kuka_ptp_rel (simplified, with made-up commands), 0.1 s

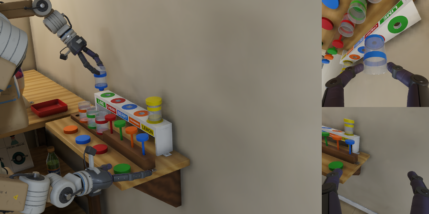R joints -37 5 -7 107 -7 8 78, 329 -196 113, 94 26 -21, 29 -94 16, 126, tips 0 -74 146, 0 74 147. L joints 68 55 -65 72 -57 8 -33, 544 350 234, 46 -46 -76, 71 70 0, 42, tips 0 30 146, 0 -29 146. Torso joints 619. Base. Camera -221 -1208 741, 52 78 -36, 82 -57 -4

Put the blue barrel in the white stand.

L: PTP_REL {A1 0.30, A2 -3.27, A3 -0.33, A4 -0.80, A5 0.55, A6 -2.15, A7 1.28}
L: GRIP(27.4)
